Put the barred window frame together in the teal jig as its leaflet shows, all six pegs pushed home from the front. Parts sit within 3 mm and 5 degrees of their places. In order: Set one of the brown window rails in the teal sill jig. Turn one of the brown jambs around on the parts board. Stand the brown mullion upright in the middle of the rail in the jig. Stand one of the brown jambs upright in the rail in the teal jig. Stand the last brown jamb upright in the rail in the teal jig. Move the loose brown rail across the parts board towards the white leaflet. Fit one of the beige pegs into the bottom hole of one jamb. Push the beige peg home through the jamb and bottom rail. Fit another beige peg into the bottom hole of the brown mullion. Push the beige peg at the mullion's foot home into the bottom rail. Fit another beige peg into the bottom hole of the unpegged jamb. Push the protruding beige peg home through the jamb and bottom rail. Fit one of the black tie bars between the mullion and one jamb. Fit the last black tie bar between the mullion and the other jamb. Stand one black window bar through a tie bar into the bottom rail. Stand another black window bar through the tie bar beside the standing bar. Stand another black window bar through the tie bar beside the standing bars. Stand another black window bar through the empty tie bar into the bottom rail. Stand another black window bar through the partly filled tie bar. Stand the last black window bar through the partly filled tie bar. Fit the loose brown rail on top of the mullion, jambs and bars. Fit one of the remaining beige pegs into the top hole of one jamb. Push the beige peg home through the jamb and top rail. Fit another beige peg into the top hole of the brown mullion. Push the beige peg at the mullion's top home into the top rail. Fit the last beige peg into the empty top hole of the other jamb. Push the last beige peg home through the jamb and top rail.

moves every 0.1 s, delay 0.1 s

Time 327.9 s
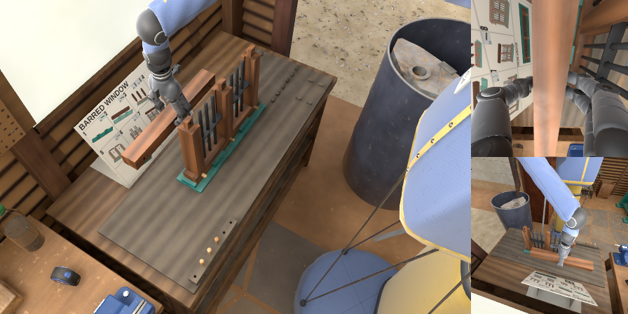C556 R449747463501600499585499448050t500463676i515536678m485535678e537609499

R533448526500501499500e530468530
R534448524e532467528
R535448521501500499500e533468526
R534454516501500500500e532473523
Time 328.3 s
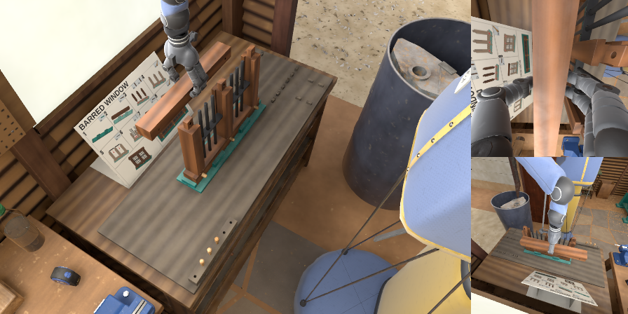C556 R463726474501600499585499447050t500463676i515536678m485535678e553593514

R530462510e527479518
R525476503e519488512
R518488497e511495507
R510496496
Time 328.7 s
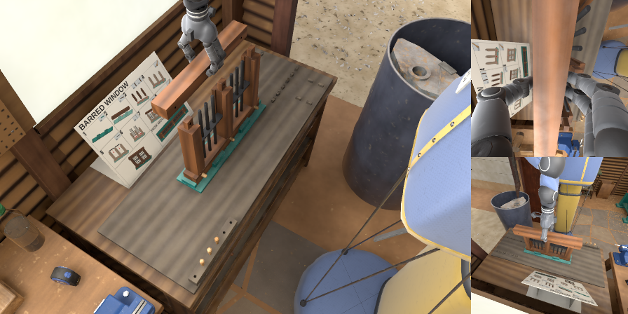C556 R476710480499600500585501447050t500463676i515536678m485535678e566583524

hold
hold
hold
hold
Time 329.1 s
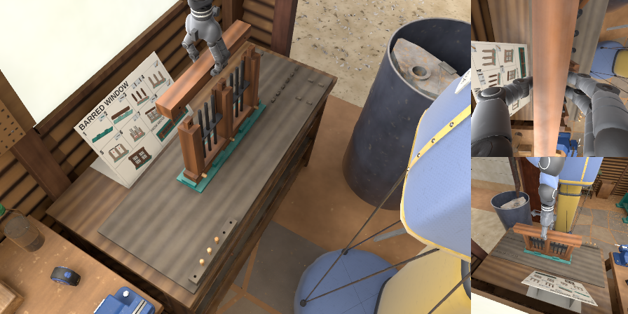C556 R478710479500600500585500447050t500463676i515536678m485535678e567583524

hold
hold
hold
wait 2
R508497493
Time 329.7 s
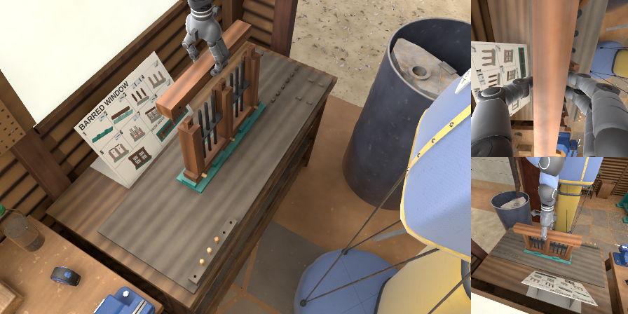C556 R478710479500600500585500447050t500463676i515536678m485535678e567583524

R516497488501500500500
R522497484
R524497483501500499500
R518501487
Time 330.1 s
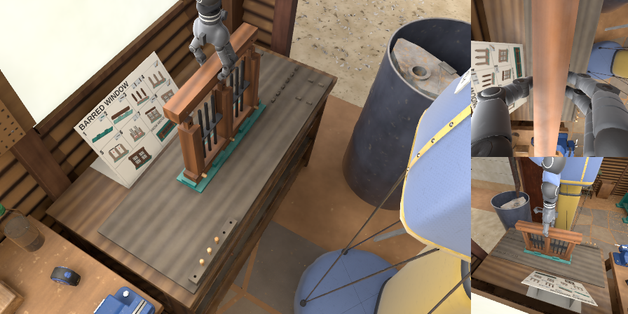C556 R485711474500600501585500447050t500463676i515536678m485535678e569583526

R510504491
R505503495
hold
hold
